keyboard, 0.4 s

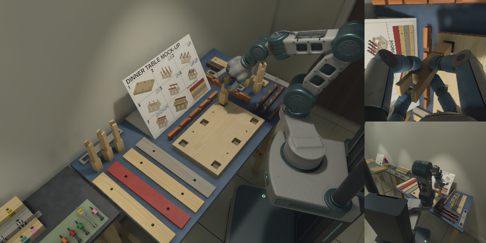R 192 886 979, -36 88 29, 3 33 -94, 25, tips 0 -22 156, 22 0 156, 0 21 156, -22 0 156. Base. Camera 1881, 0 76 65, 100 0 0

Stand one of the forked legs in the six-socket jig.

> d1 f8 w1 k1 q1 l1 x15
